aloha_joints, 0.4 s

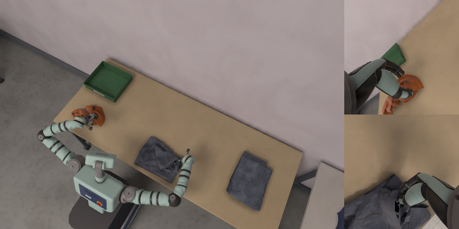R joints 119 100 -101 90 -91 98 -108, 537 -401 874, 1 76 -65, -1 -65 -76, 0, tips 11 32 104, 18 42 105, 4 45 105. L joints 151 109 -94 129 126 -105 92, 462 313 1021, 0 -1 -100, -99 -16 0, 43, tips 13 -12 105, 18 -67 105, 3 -68 105. Torso joints 92. Base. Camera 47 -561 2741, 40 19 -90, 47 -88 2
[2.628, 1.909, -1.644, 2.254, 2.197, -1.838, 1.613, 0.54, 0.013, -0.012, 0.105, 0.018, -0.067, 0.105, 0.003, -0.068, 0.105, 2.073, 1.742, -1.767, 1.579, -1.585, 1.709, -1.888, 0.00, 0.011, 0.032, 0.104, 0.018, 0.042, 0.105, 0.004, 0.045, 0.105, 0.092, 0.000, 0.000, 0.000]

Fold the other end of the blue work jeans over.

[2.628, 1.909, -1.645, 2.254, 2.197, -1.839, 1.613, 0.54, 0.013, -0.012, 0.105, 0.017, -0.067, 0.105, 0.003, -0.067, 0.105, 2.003, 1.749, -1.771, 1.568, -1.498, 1.614, -1.901, 0.00, 0.017, 0.062, 0.089, 0.015, 0.024, 0.095, 0.004, 0.036, 0.100, 0.092, 0.000, 0.000, 0.000]
